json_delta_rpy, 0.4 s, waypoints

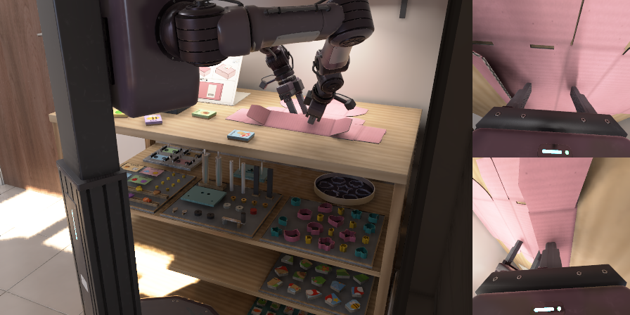R 610 -6 38, 27 53 -80, -76 -39 -51, 0. L 667 102 18, 20 -41 -89, 90 43 0, 79. Base. Camera -398 -963 506, 54 74 -40, 80 -59 0

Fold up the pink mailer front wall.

{"right": {"position": {"x": 0.6, "y": -4.2, "z": -8.5}, "rotation": {"roll": -1.7, "pitch": 1.2, "yaw": -0.7}, "grip": 0.01}, "left": {"position": {"x": -1.3, "y": 0.3, "z": -8.0}, "rotation": {"roll": 1.1, "pitch": 0.5, "yaw": -0.6}, "grip": 0.73}, "base": {"forward": -0.3, "left": 0.2, "turn_left": 0.0}}
